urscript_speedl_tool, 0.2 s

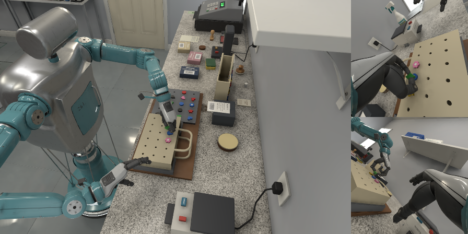R -132 705 408, 65 63 41, 52 -77 37, 96, tips 15 -12 123, 21 106 124, 4 106 125. L -31 752 655, -1 100 0, -53 0 85, 6, tips 18 -32 107, 18 -61 108, 7 -44 66. Base. Camera 859, 0 72 70, 100 0 0

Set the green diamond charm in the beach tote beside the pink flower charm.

speedl(in_tool([0.000, 0.000, 0.000, 0.00, 0.00, 0.00]), a=5) # right
rq_move(0) # right
set_thumb([0.000, 0.000, 0.000]) # right
set_index([0.000, 0.000, 0.000]) # right
set_middle([0.000, 0.000, 0.000]) # right
speedl(in_tool([0.130, -0.181, 0.007, 0.00, 0.00, 0.30]), a=5) # left
rq_move(255) # left
set_thumb([0.000, 0.000, 0.000]) # left
set_index([0.000, 0.000, 0.000]) # left
set_middle([0.000, 0.000, 0.000]) # left
set_base([0.000, 0.000, 0.00])
